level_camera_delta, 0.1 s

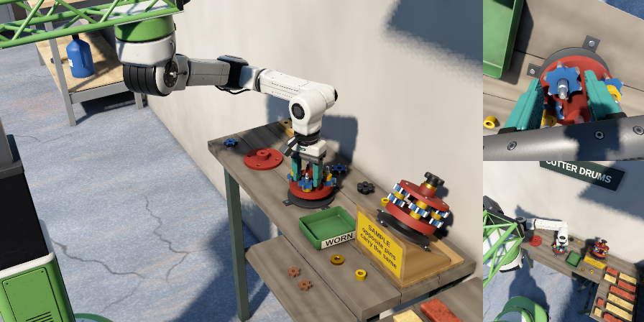R 127 899 1367, 0 100 0, -82 0 57, 53. Base. Camera 990, -3 52 85, 100 7 0

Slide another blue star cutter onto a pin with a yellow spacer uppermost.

R512466519501507499507 B500500500
